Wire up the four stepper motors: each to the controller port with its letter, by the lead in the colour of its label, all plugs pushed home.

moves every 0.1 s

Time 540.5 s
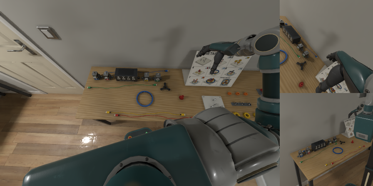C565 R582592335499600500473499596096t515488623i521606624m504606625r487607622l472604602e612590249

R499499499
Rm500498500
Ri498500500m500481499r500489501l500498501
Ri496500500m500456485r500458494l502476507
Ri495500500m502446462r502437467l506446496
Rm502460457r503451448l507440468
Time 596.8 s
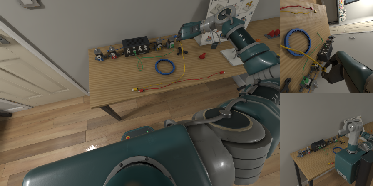C565 R557599392484574565403500476004t515532624i516559626m507545563r490543556l478542550e609567290

R448520510
R458531516
R470537519t501510497
R481532517t502512496i502489496
R488522512t501514496i502487495
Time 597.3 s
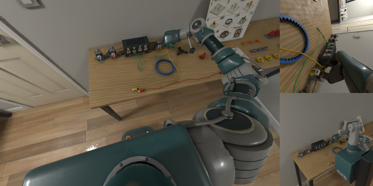C565 R541614401483574565403500476004t515533624i516559626m507545563r490543556l478542550e598577300

R494511505t502515495i503485494
Rt501509498i501491497
Rt501508498i501492498
hold
R499499499
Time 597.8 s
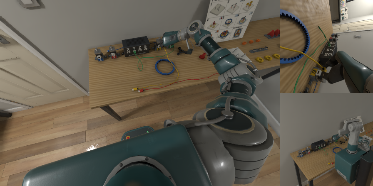C565 R540616402484574565403500476005t515532624i516559626m507545563r490543556l478542550e596579302

hold
hold
R499506499
R498514500
R497522501499500501500
R497522502
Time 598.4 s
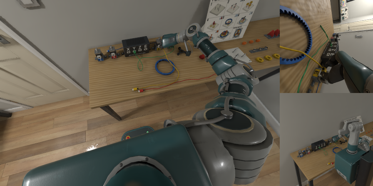C565 R539620402483574565403500476005t515532624i516559626m507545563r490543556l478542550e595581302

R497517504499500501500
R496509506
hold
R498500501
hold
hold
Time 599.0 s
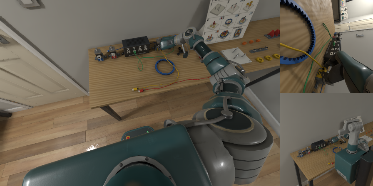C565 R538626405482575564403498476005t515532624i516559626m507545563r490543556l478542550e591584304

hold
R500498499
hold
R500498500
R500498501
R499498502
R498499503
